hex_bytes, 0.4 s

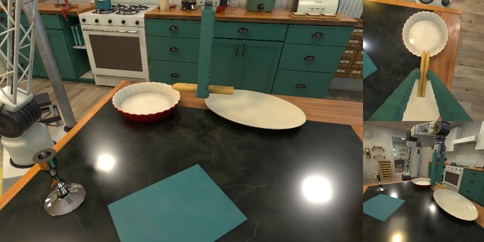R 77 351 715, -1 100 0, 19 0 98, 36. Camera 447, 0 57 82, 100 0 0

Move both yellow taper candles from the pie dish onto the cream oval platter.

3638608537FA8039D2D12
